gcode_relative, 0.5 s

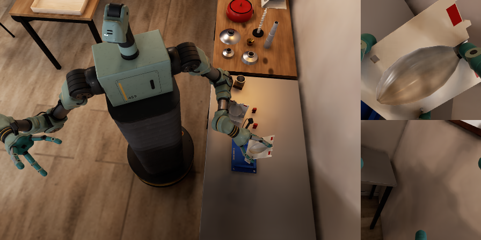R 292 -401 492, 76 64 -7, 64 -77 -4, 142, tips 0 -82 147, 71 41 147, -71 41 147. L 396 478 164, 57 68 -46, 23 40 89, 119, tips 0 60 151, 64 -28 148, -66 -30 148. Base. Camera 676 19 1290, -43 10 -90, 29 96 -3

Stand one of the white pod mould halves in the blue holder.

T1 G91 G1 X0.0 Y-0.3 Z-0.1
T2 G91 G1 X-14.3 Y-16.6 Z-15.5 A13.7 B-9.8 C6.9 S104.6
